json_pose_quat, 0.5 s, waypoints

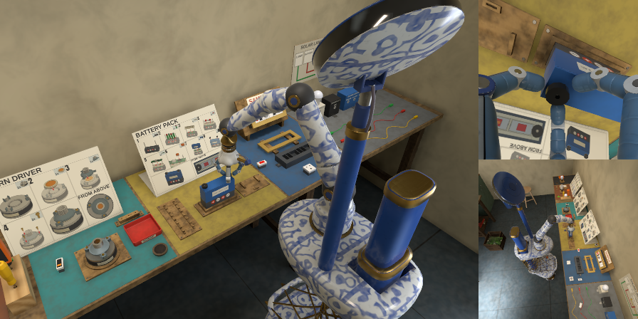R 491 167 119, 1 2 -100, 10 100 2, 34, tips 0 -25 132, 22 13 132, -22 12 133. Base. Camera -491 800 1138, 64 -45 -62, -57 -82 0
{"arm": {"position": [0.491, 0.167, 0.119], "rotation": [0.004, 0.049, 0.999, 0.008], "gripper": 0.034, "thumb": [0.000, -0.025, 0.132], "index": [0.022, 0.013, 0.132], "middle": [-0.022, 0.012, 0.133]}, "base": [0.000, 0.000, 0.000]}

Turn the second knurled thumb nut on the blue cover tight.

{"arm": {"position": [0.492, 0.167, 0.120], "rotation": [0.008, -0.508, 0.861, 0.002]}}
